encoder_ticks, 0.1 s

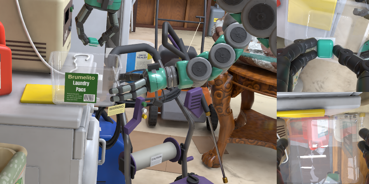R joints -5 11 20 36 -23 -21 -123, 728 -92 952, 94 26 -22, -27 96 0, 119, tips 0 -68 146, 12 67 147, -12 69 147. L joints -13 20 -4 -1 5 36 45, 787 -51 1090, 22 -10 -97, -90 -40 -16, 24, tips 0 24 145, 12 -17 147, -12 -17 146. Camera 497 1088 1379, 13 -93 -34, -98 -17 9
1997,2168,2277,2458,1787,1807,652,119,0,-68,146,12,67,147,-12,69,147,1900,2279,2008,2042,2103,2453,2560,24,0,24,145,12,-17,147,-12,-17,146

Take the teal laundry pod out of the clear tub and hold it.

1997,2168,2277,2458,1786,1806,652,104,0,-42,150,12,43,151,-12,45,151,1900,2278,2008,2041,2103,2453,2560,9,0,20,144,12,-13,146,-12,-13,145
